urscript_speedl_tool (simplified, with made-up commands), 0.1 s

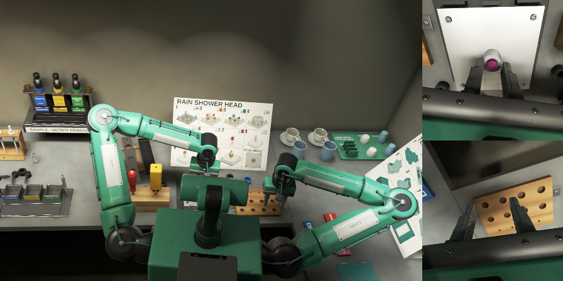R 350 1191 938, 0 100 1, -100 0 5, 50. L 82 1211 1030, 0 100 -1, -99 0 12, 26. Base. Camera 1306, 6 69 72, 100 -9 0

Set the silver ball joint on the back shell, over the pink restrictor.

right: speedl(in_tool([0.000, 0.000, 0.000, 0.00, 0.00, 0.00]), a=5)
right: rq_move(139)
left: speedl(in_tool([-0.005, 0.114, -0.122, -0.01, -0.04, -0.04]), a=5)
left: rq_move(194)
set_base([0.000, 0.000, 0.00])
